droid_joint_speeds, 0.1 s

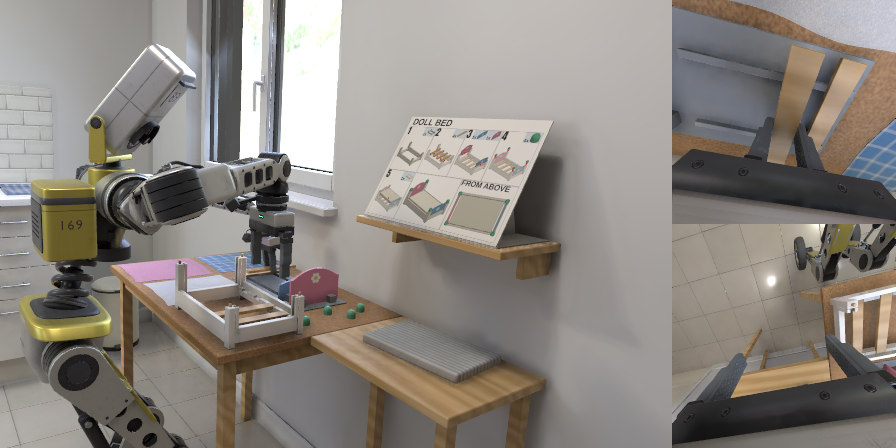R joints 46 107 -29 131 -69 95 -149, 261 -377 247, 0 0 -100, 0 100 0, 110. L joints 83 27 -97 54 -94 69 -151, 618 227 54, 17 0 -98, 0 100 0, 29. Torso joints 362. Base. Camera -316 -1362 547, 60 78 -18, 80 -60 6

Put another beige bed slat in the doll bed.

[0.00, 0.00, 0.00, 0.00, 0.00, 0.00, 0.00, 0.00, 0.37, 0.10, 0.10, 0.19, 0.10, 0.40, 0.04, 0.82, 0.000, 0.000, 0.000, 0.00]
